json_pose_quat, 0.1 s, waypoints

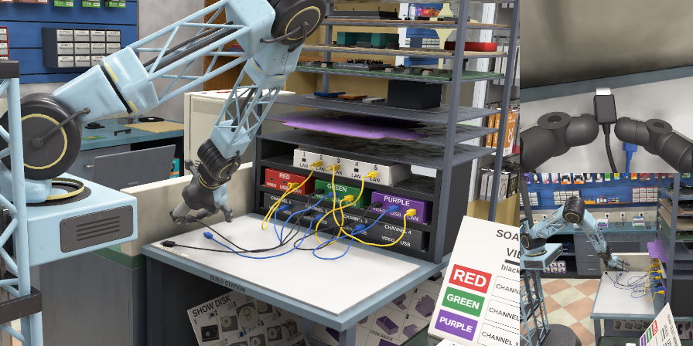R 619 252 66, 24 61 -75, 97 -20 15, 13, tips 0 -19 158, 30 102 173, 0 17 160, -30 98 175. Base. Camera -443 -998 579, 71 67 -23, 69 -72 3
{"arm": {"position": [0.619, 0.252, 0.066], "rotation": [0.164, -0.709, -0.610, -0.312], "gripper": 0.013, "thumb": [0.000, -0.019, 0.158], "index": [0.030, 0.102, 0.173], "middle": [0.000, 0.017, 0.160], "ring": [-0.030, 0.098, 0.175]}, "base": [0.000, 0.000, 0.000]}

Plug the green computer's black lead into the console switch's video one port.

{"arm": {"position": [0.623, 0.250, 0.086], "rotation": [0.148, -0.748, -0.565, -0.315], "gripper": 0.000, "thumb": [0.000, -0.012, 0.155], "index": [0.030, 0.097, 0.175], "middle": [0.000, 0.008, 0.156], "ring": [-0.030, 0.096, 0.176]}}
